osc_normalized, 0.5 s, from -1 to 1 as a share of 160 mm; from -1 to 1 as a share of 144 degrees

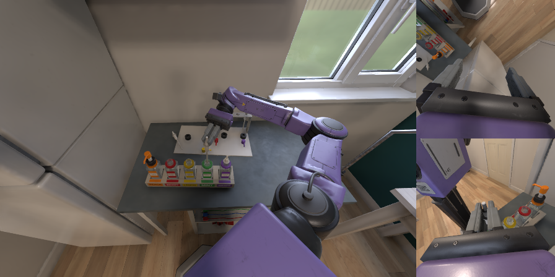R 390 -261 284, -35 87 -35, 93 37 0, 14. L 379 250 533, 0 0 -100, 0 100 0, 94. Base. Head -38 46. Camera 114 -49 653, 55 -43 -72, -61 -79 0

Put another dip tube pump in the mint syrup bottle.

[0.001, 0.002, -0.411, 0.000, 0.000, 0.000, 1.00, 0.000, 0.000, 0.000, 0.000, 0.000, 0.000, -1.00, 0.000, 0.000, 0.000, 0.000, 0.000]
